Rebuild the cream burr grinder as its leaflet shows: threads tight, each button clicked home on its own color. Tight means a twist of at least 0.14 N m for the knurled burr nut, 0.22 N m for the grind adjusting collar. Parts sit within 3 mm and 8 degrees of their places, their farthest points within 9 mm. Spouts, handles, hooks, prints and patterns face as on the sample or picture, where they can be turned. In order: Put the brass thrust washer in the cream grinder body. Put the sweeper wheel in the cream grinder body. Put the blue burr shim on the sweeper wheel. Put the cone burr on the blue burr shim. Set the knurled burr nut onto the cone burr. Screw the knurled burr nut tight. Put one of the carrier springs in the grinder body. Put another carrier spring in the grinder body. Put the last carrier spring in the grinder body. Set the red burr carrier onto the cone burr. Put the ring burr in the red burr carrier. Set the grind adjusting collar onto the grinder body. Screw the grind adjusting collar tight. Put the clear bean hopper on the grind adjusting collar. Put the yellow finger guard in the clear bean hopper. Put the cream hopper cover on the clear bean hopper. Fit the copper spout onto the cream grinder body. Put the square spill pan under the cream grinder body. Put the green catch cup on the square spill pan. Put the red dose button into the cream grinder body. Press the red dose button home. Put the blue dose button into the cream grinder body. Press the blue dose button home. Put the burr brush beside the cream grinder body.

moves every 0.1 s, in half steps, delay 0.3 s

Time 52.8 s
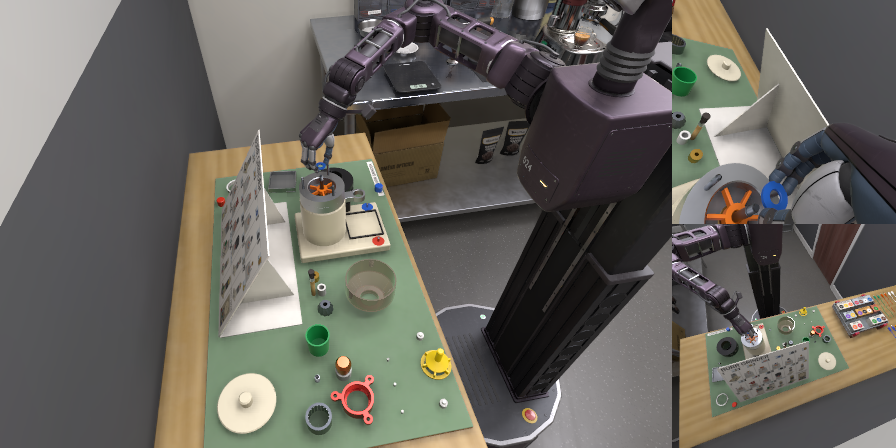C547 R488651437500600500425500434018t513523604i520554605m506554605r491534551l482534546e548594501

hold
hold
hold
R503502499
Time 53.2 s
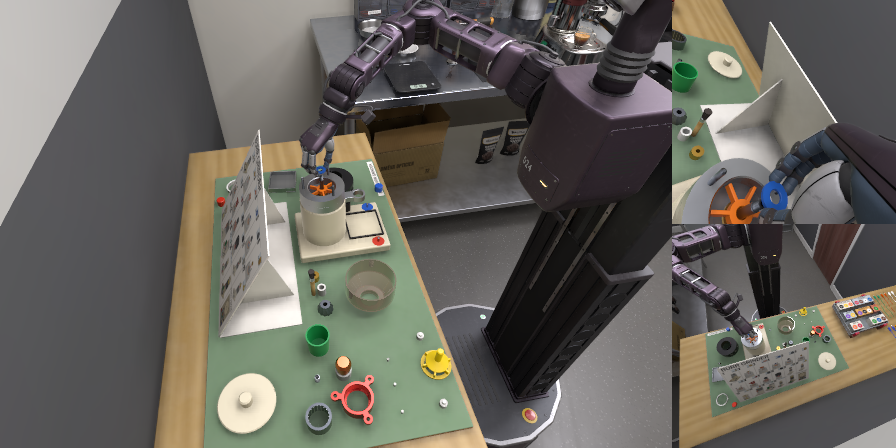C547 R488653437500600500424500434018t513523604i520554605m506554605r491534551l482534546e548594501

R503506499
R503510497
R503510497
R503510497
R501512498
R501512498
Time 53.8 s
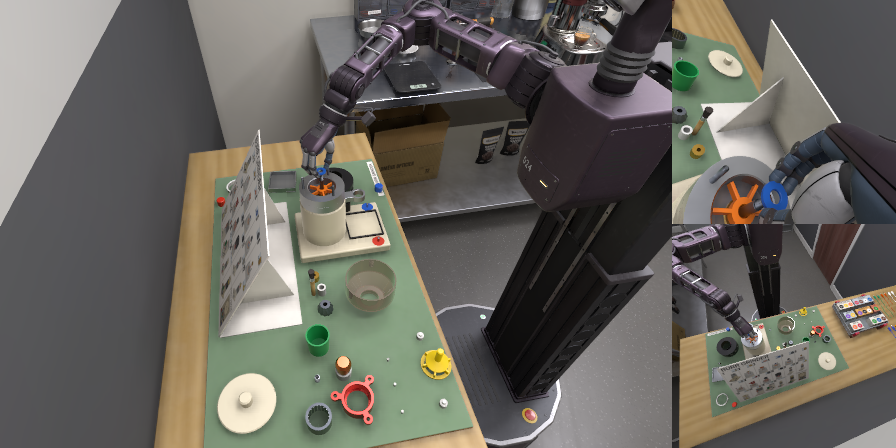C547 R488654437500600500424500434018t513523604i520554605m506554605r491534551l482534546e548595501

R501512498
R503510499
R503510499
R503512499
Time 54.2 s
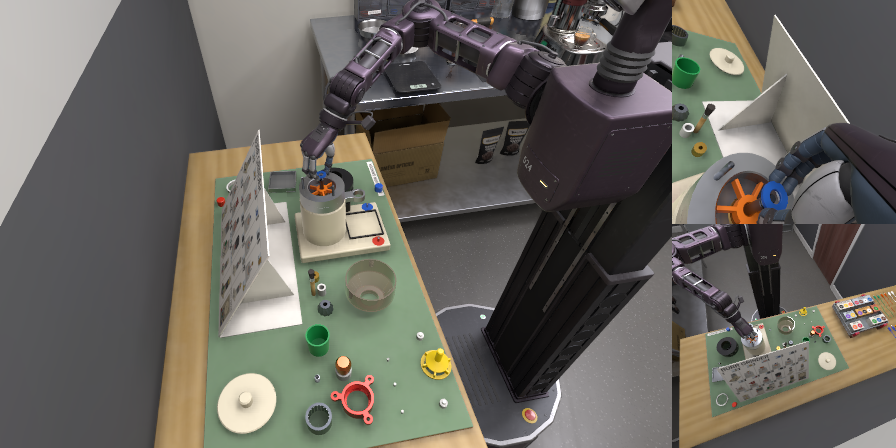C547 R488657437500600500424500434018t513523604i520554605m506554605r491534551l482534546e548596501

R502512496
R502512496
R501510498
R503510499
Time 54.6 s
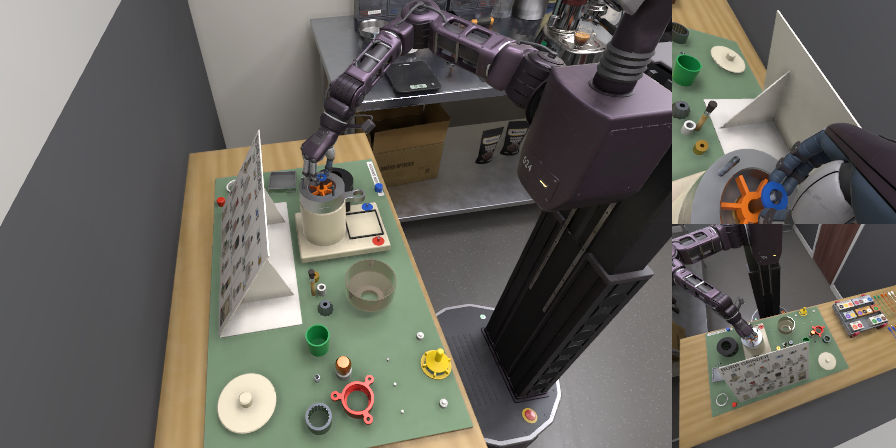C547 R488659437500600500424500435018t513523604i520554605m506554605r491534551l482534546e547597501

R503512499
R503512497
R501512498
R501510498
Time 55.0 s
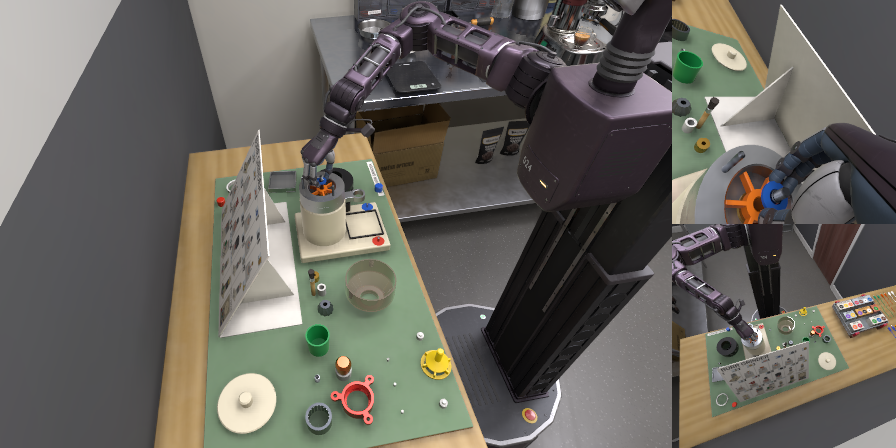C547 R488662437500600500424500434018t513523604i520554605m506554605r491534551l482534546e547598500

R501510498
R503508497e500498500
Re500498500
hold
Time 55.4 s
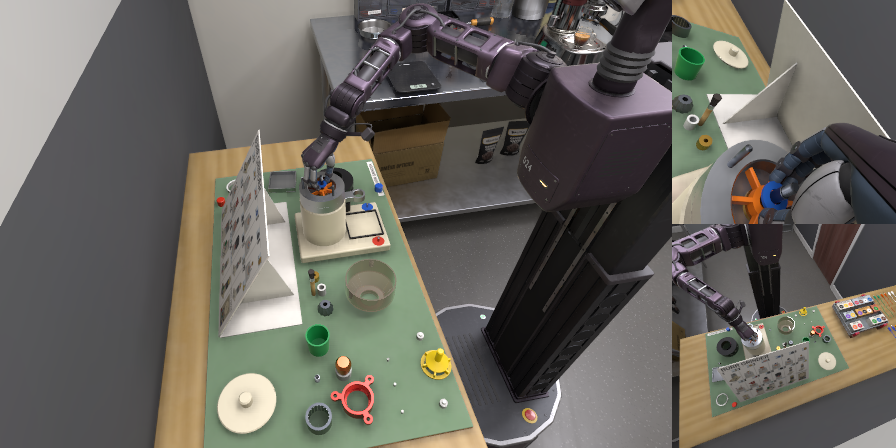C547 R488664437500600500425500434018t513523604i520554605m506554605r491534551l482534546e547599500

R501500498
hold
Rt500505499m500498499
Rt500502500i500499500m500499500
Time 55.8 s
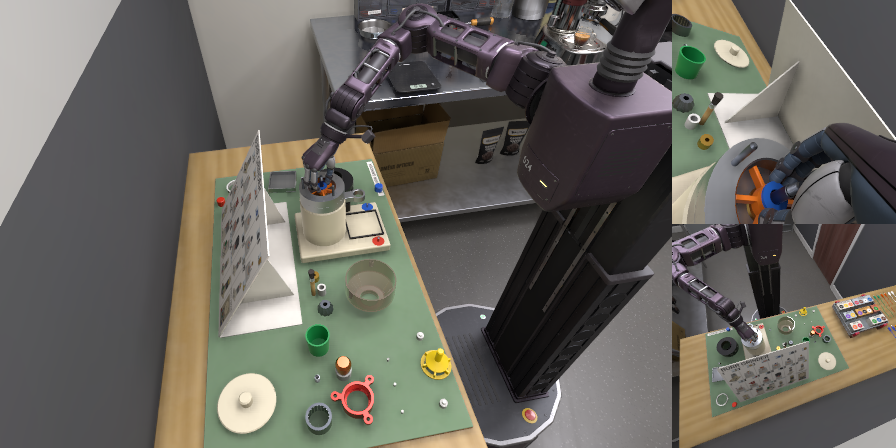C547 R488665437500600500424500434018t513523604i520554605m506554605r491534551l482534546e546599500

R501498498t500499500i500501500m500501500
Rt500497500i500503500m500503500
Rt500495500i500505500m500505500
Rt500495500i500506500m500506500r500500502l500500501
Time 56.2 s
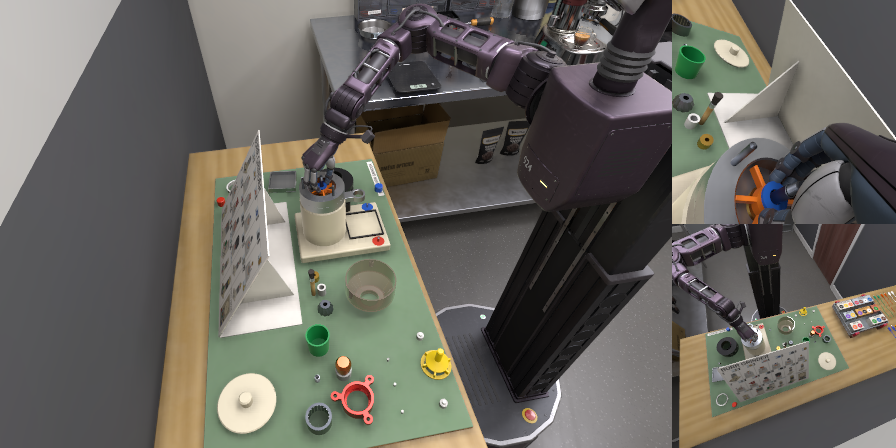C547 R488665437500600500424500434020t512522605i520555606m506554605r491534551l482534546e546599500

Ri500504500r500499502l500499502
Rr500499504
Rr500500502l501499502
R503498499t500501500r500500502
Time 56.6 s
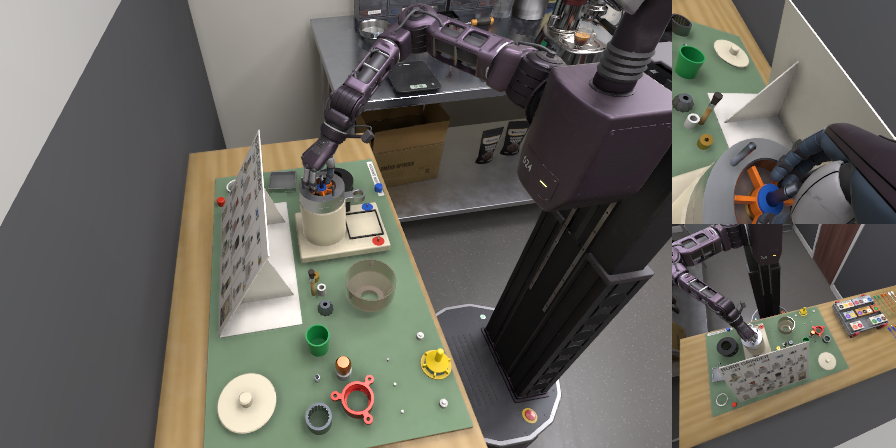C547 R488665437500600500424500434031t512517605i520561606m506560605r491534552l482533547e546599500

Rl500500501
R504498500r500500501l500500501
R504496500
R503484499
R503468499
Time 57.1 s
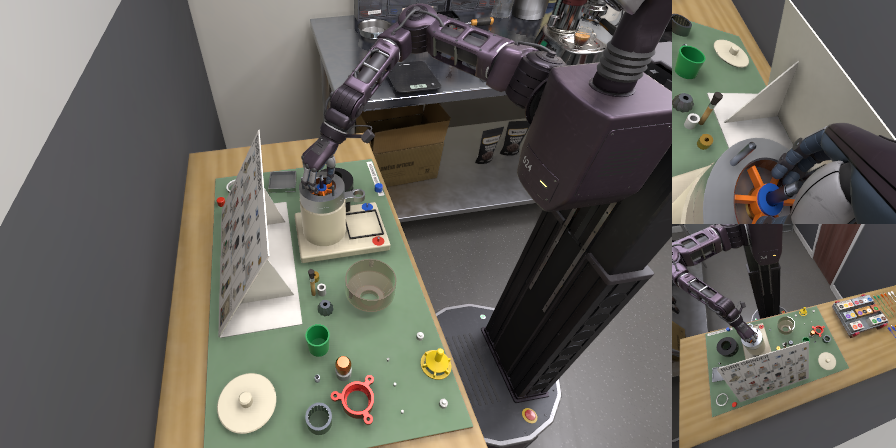C547 R488665437500600500424500434031t512517604i520561606m506561605r491534555l482533549e547599500

R503454499
R503448497
R502460496
hold
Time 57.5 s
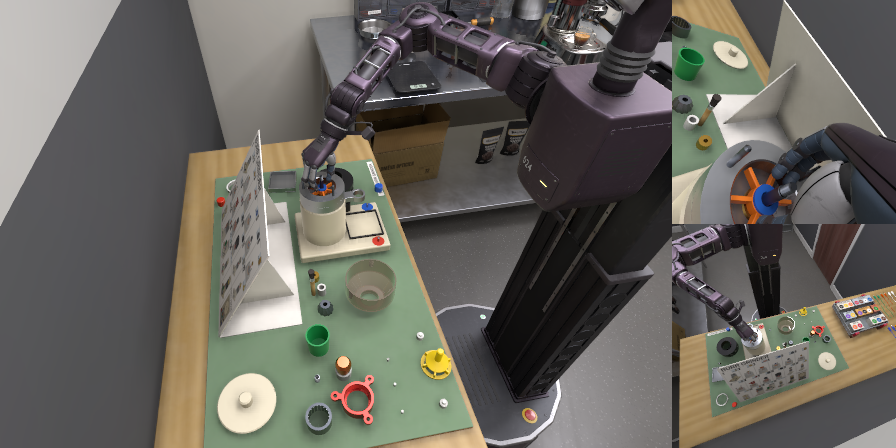C547 R488661437500600500424500434031t512518605i520561606m506561605r491534555l482532550e548597501

R501496498
hold
hold
R505484478500506500500t500492500i500507500m500508500e493484491
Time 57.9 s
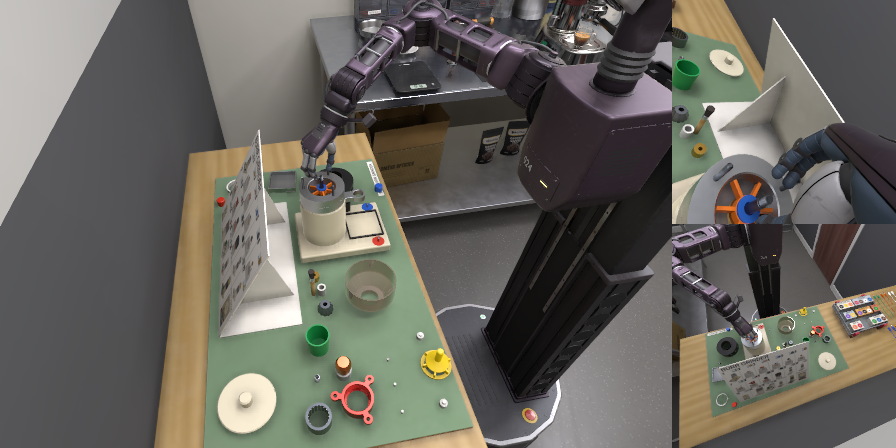C547 R488655437500600500424500434031t512518605i520561606m506561605r491534555l482532550e548596501

R508468456502514501500
R513458429506522502500t500494500i500506500
R514462410506528502500
R513478399507532503500
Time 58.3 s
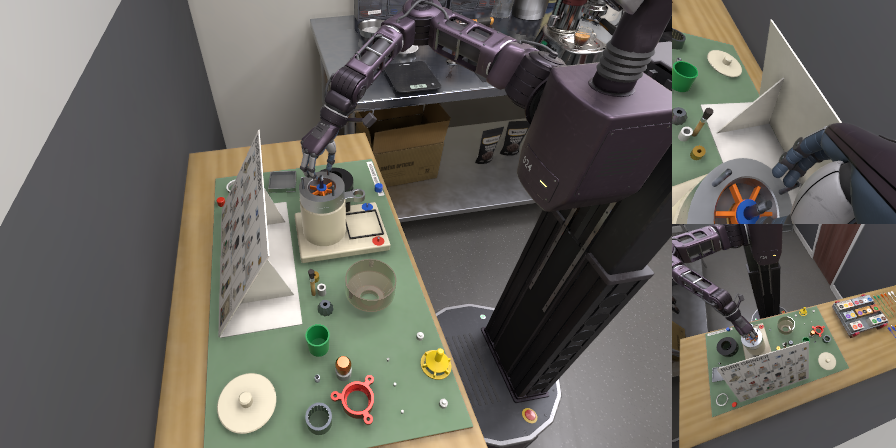C547 R489652434500600500422500438041t512512605i520566606m506567605r491534555l482532550e547593499

R510498395508536501500
R508520399508538501500e439484389
R505536407508540501500
R502550418507540503500
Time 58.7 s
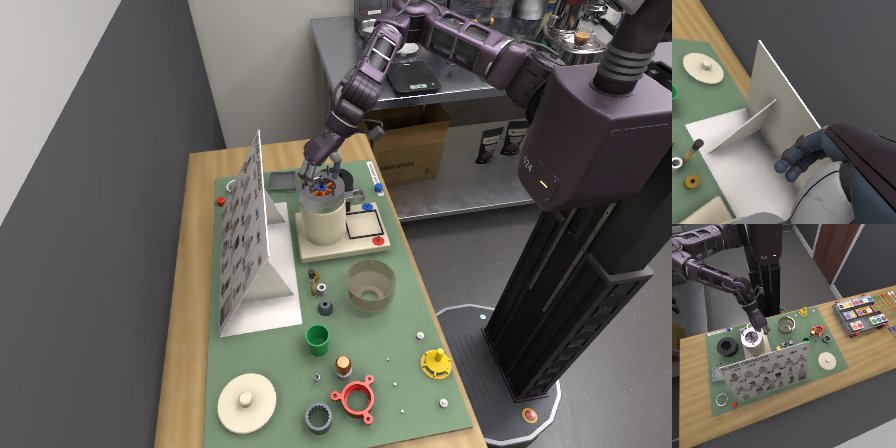C547 R491647415499600506410502456046t512510605i520568606m506569605r491534555l482532550e536588484

R504558425507538503500e463516382
R501564431507538503500e474512378
R500568435508538501500e484512369
R501574437508538501500e492532377
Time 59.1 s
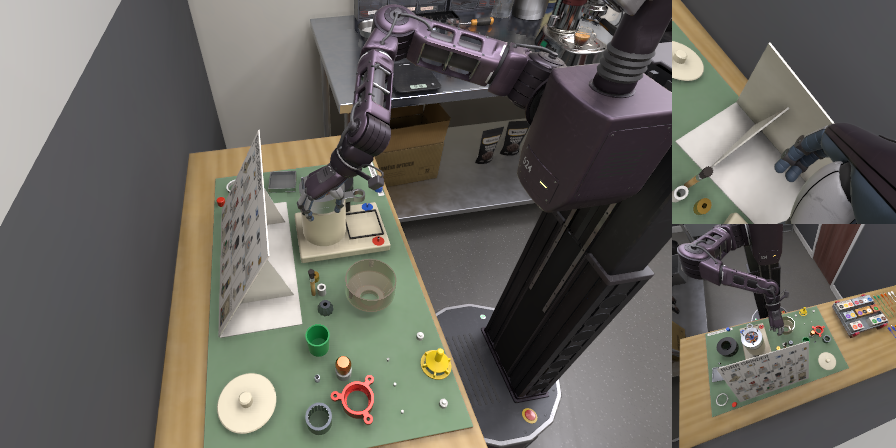C547 R491657399501599512402503482046t512510605i520568606m506569605r491534555l482532550e526589461

R501578442507538503500e498554386
R501590446507538503500e505578396
R501594452507536503500
R500592463506530502500e519602430
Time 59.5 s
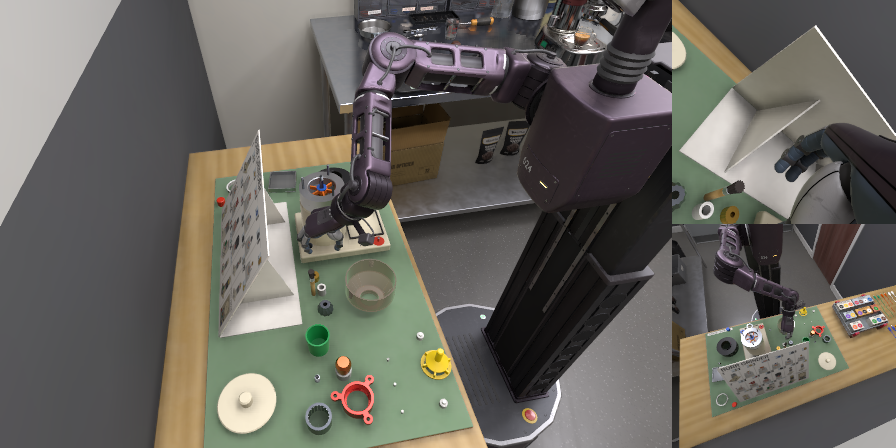C547 R491672386504598517400503509046t512510605i520568606m506569605r491534555l482532550e524595436

R501584477506524502500e523596451
R501566492504516502500e520574469
R503544497e513546484
R503524499e506526496
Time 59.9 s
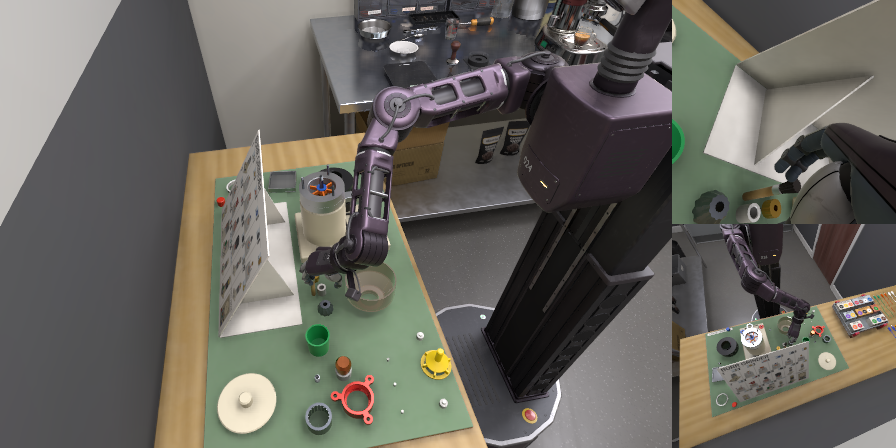C547 R490692378508598521405501532046t512510605i520568606m506569605r491534555l482532550e527614420

R502512501
R500504500
hold
hold
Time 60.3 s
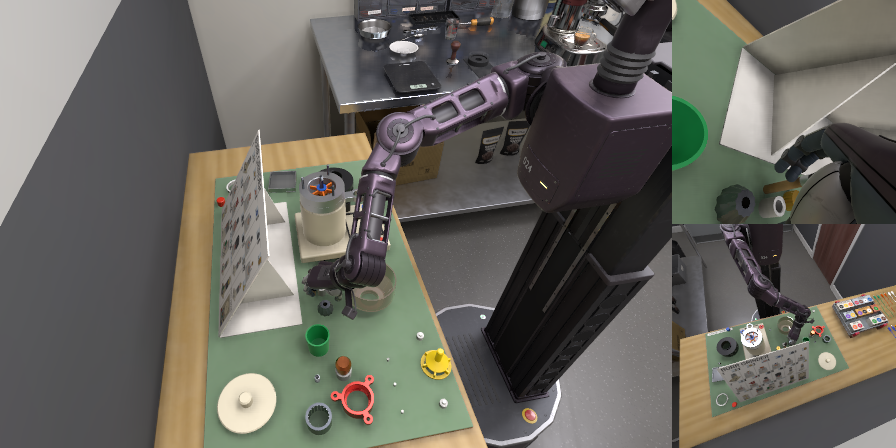C547 R491697378507598521406500533046t512510605i520568606m506569605r491534555l482532550e529621418

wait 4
R504498502
hold
R503498499
hold
hold
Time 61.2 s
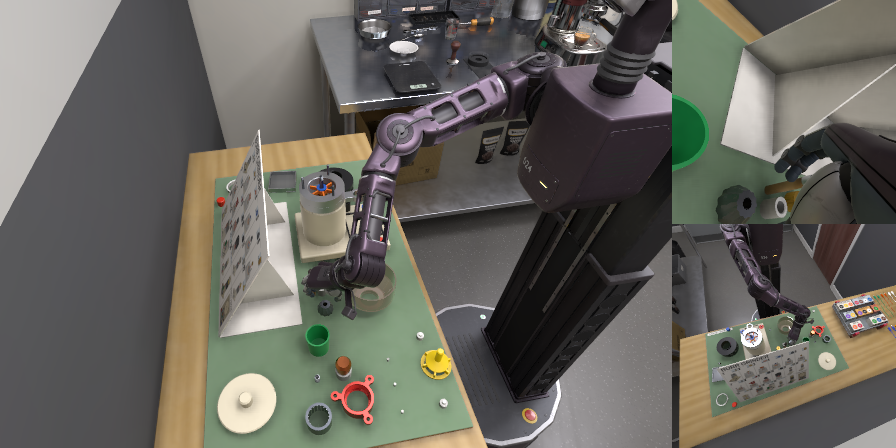C547 R490697379507598521406500533046t512510605i520568606m506569605r491534555l482532550e529621419

R502520501
R501540503e511542494
R501554503e518558494
R502554501e521558492
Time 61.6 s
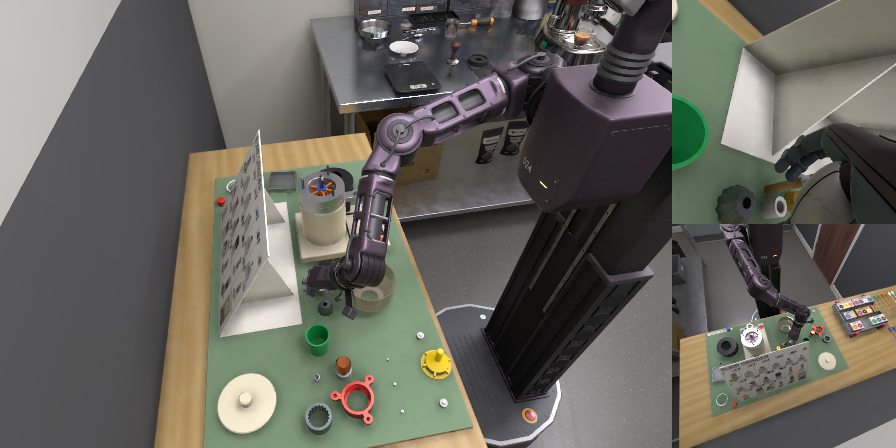C547 R490697378507598521406500533046t512510605i520568606m506569605r491534555l482532550e529622418

R503546499e520548489
R503532499e517534492
R502516501
hold
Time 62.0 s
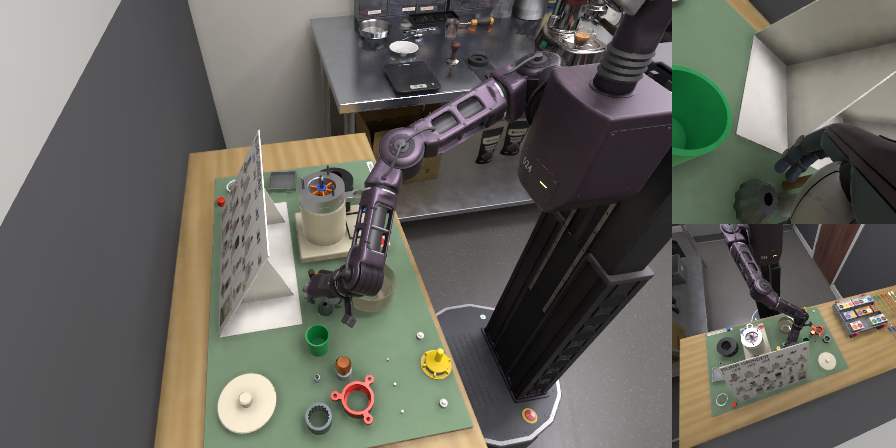C547 R490707379508597521406500533046t512510605i520568606m506569605r491534555l482532550e533632417

hold
hold
Rt500506500i500495500m500495500
hold
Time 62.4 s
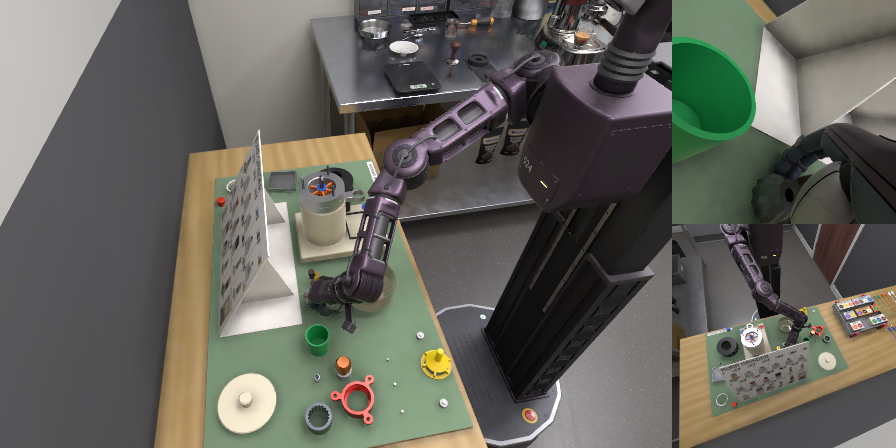C547 R490711379507598521406500533046t512510605i520568606m506569605r491534555l482532550e534634417

Ri500495500m500495500
Rt500504500i500494500m500495500
Rt500504500i500494500m500495500
Rt500499500i500499500m500497500
R503500499t501508499i499496499m500497499
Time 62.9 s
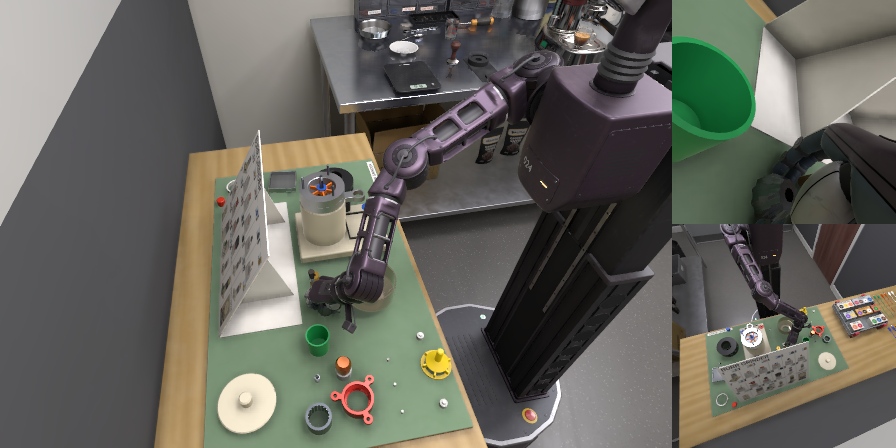C547 R490711379507598521406500533035t512516605i520563606m506564605r491534555l482532550e534634417

Rt502516496i499493498m499494498r500500498l501501498
Rt502523494i499490497m499491497
Rr500500497
Ri499488497m500489496l500500498
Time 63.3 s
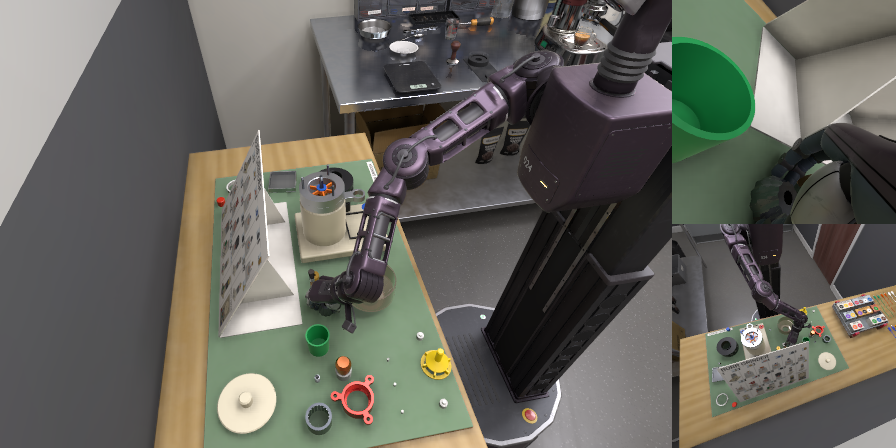C547 R490711379507598521406500533032t512516605i520561605m505561605r491534555l482533549e534634417

Rr500500498
Rt501514497i499491498m500493498r500500498l500500498
Rr500500498l500500498
Rr500500498
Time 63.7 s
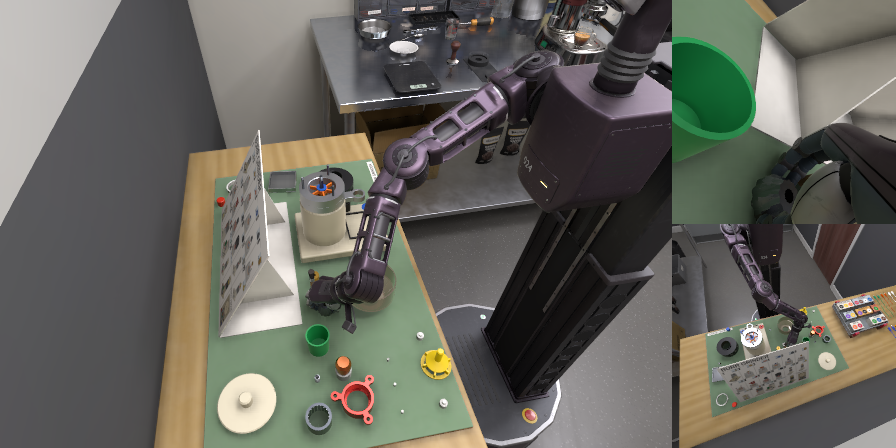C547 R490711379507598521406500533030t512518604i521561605m505561605r492534552l482533547e534634417

Rt502515497r500500498l500501498
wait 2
R501502498r500501499l500501499
hold
Rt502516496i498491498r500501499
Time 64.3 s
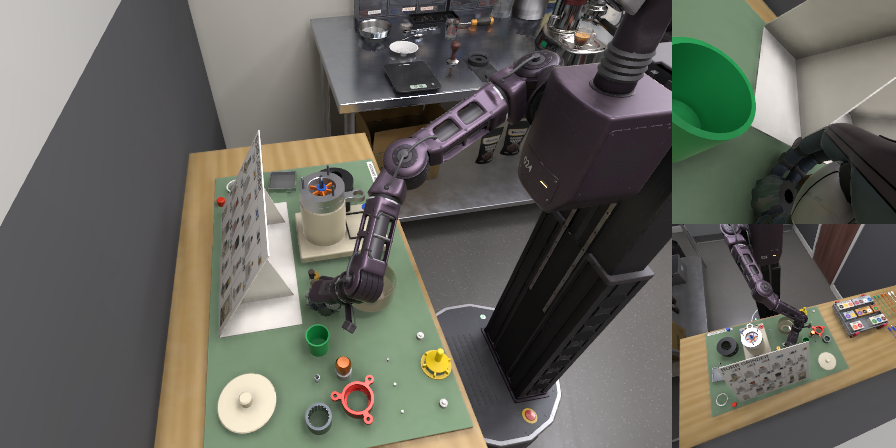C547 R490711379507598521406500533030t512518604i521561605m505561605r492534549l482534544e534634417

Rt502518496i498490498m500492498r500501499
Rt503520495i498489498m500491498
R502500501t503521494i498488497m500490497r500501499
R503488499
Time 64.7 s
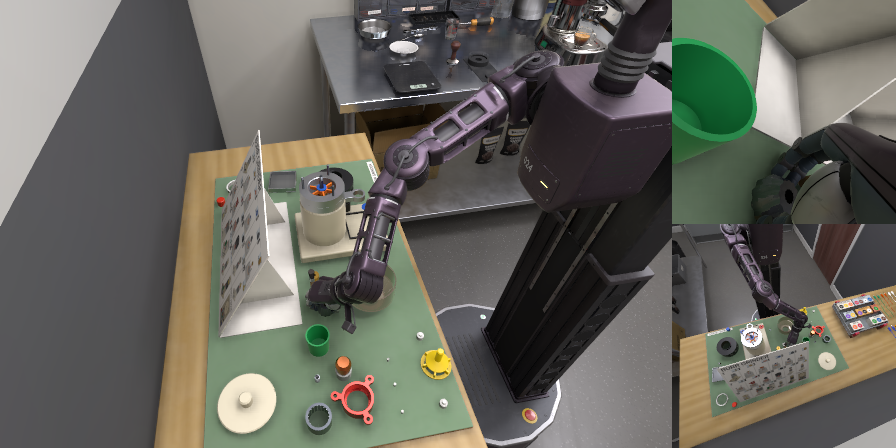C547 R490711379507598521406500533030t512518604i520561605m505561605r492535548l482535543e535635416

R504476495i498488497
R506458481502494501500
R508446466502488501500e489460491
R510428465500482500500e479438498
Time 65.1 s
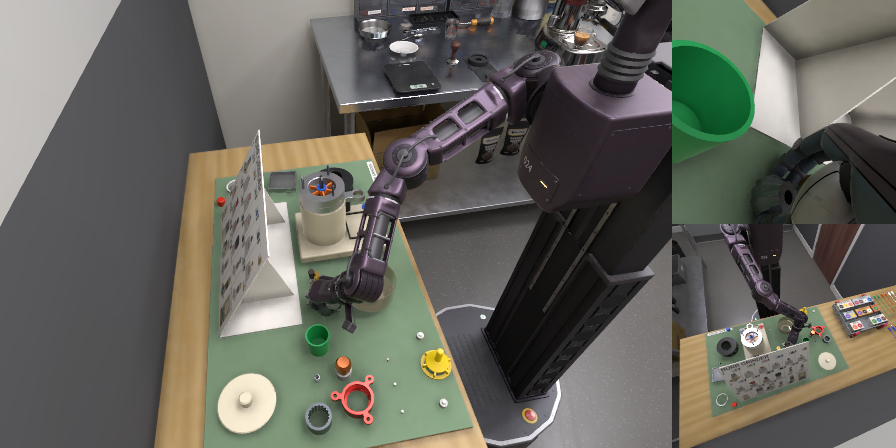C547 R490709378507598521406500533030t513518604i520560605m505560605r492536547l482535543e534633417

R509416478500478500500e471422512
R508408506500474500500e464412539
R505406530500470500500t501521494m501491497e465392557
R502406557500466500500
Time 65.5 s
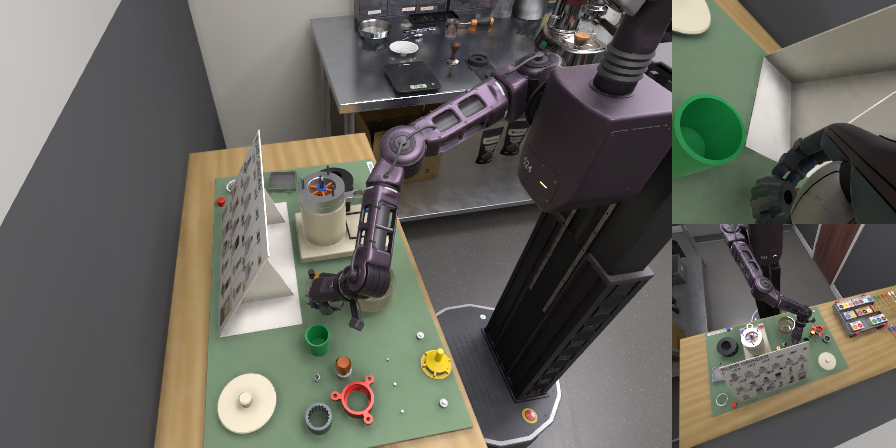C547 R492696373505598522402500522030t513518604i520560605m505560605r492536547l482535543e530622417

R501414574501464498500
R499422584501460498500e488408615
R497426588501460498500e501414616
R496430592501460498500e511434627
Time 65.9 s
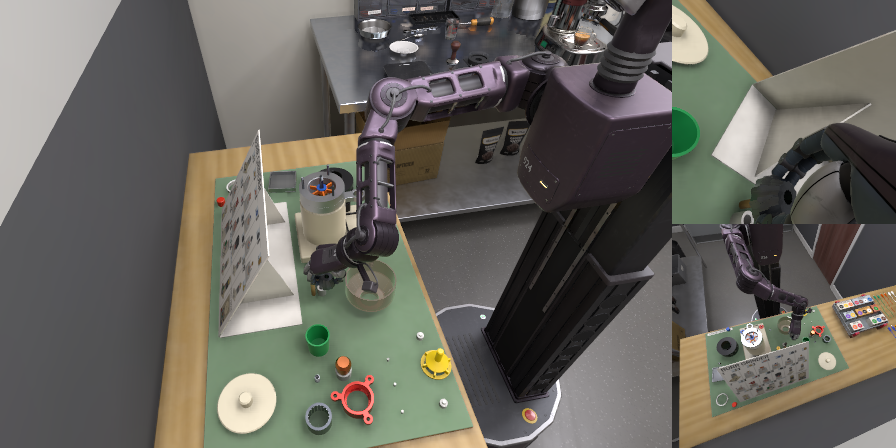C547 R492678382499597522400499499030t513518604i520560605m506560605r492536547l482535543e523603433

R497436594500460500500
R495438598500460500500
R494438600500460500500
R495440598503464499500t500521494e557482631
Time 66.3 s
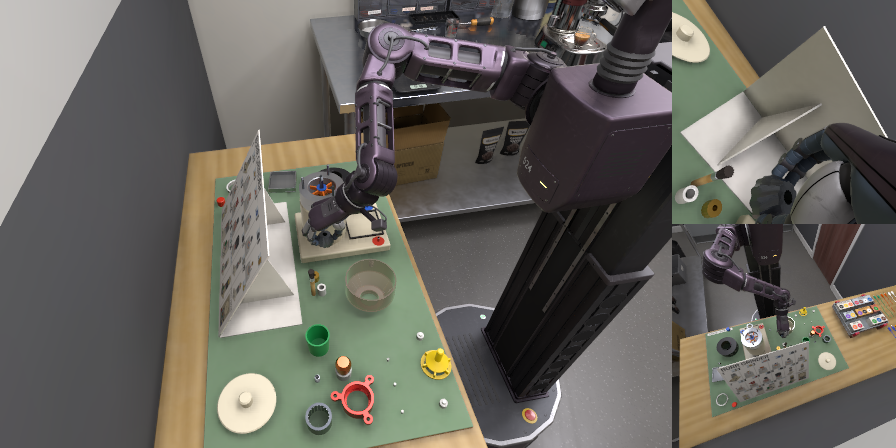C547 R491664400494598521404500472030t513518604i520560605m506560605r492536547l482535543e525589458

R497442599503466499500e566500626
R496448592500470500500e567508609
R495460583500476500500
R498476566502482501500
